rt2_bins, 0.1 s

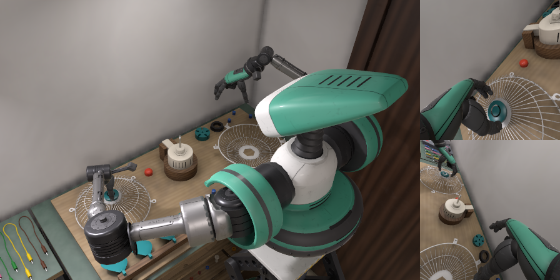R 528 -242 277, 1 1 -100, 77 64 1, 96, tips 15 -12 123, 24 105 124, 6 106 125, -10 40 66, -22 39 60. L 551 304 101, -2 -3 -100, -94 34 1, 61, tips 15 -9 125, 24 -84 126, 6 -85 125, -10 -41 66, -21 -39 60. Base. Camera -349 637 1159, 56 -49 -67, -64 -77 4

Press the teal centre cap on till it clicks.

0 128 128 128 128 128 128 0 128 128 128 128 128 128 128 128 128 128 128 128 128 128 128 134 126 128 129 127 128 94 128 128 128 128 128 128 128 128 128 128 128 128 128 128 128 128 128 128
